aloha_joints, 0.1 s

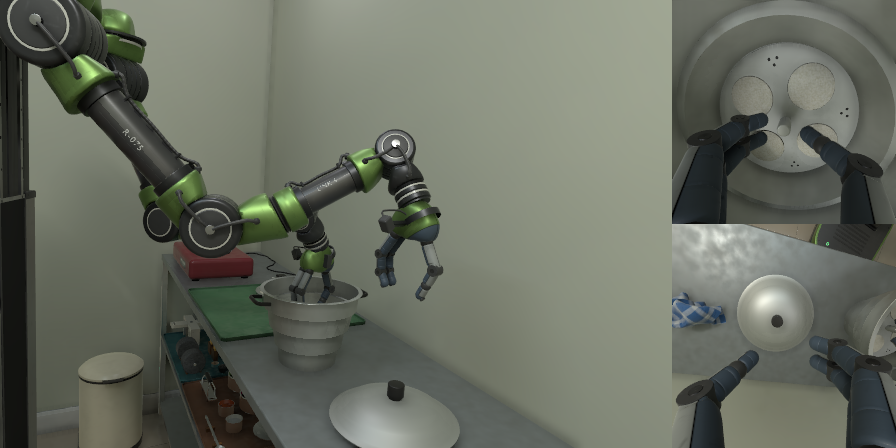R joints 5 35 86 -29 -98 -134, 663 -320 264, -5 8 -100, -48 87 9, 55, tips 0 -37 146, 12 36 147, -12 36 147. L joints -32 22 84 -29 -87 -124, 563 -32 130, -9 -5 -99, 88 46 -11, 35, tips 0 27 145, 12 -25 146, -12 -26 146. Torso joints 695. Base. Camera 318 -1033 464, 28 95 -13, 96 -27 7
[-0.557, 0.388, 1.459, -0.503, -1.521, -2.163, 0.28, 0.000, 0.027, 0.145, 0.012, -0.025, 0.146, -0.012, -0.026, 0.146, 0.096, 0.609, 1.503, -0.500, -1.718, -2.345, 0.44, 0.000, -0.037, 0.146, 0.012, 0.036, 0.147, -0.012, 0.036, 0.147, 0.695, 0.000, 0.000, 0.000]

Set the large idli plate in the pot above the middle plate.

[-0.536, 0.401, 1.562, -0.508, -1.630, -2.209, 0.28, 0.000, 0.027, 0.146, 0.012, -0.026, 0.147, -0.012, -0.026, 0.146, 0.095, 0.609, 1.503, -0.500, -1.718, -2.345, 0.44, 0.000, -0.037, 0.146, 0.012, 0.036, 0.146, -0.012, 0.036, 0.146, 0.695, 0.000, 0.000, 0.000]
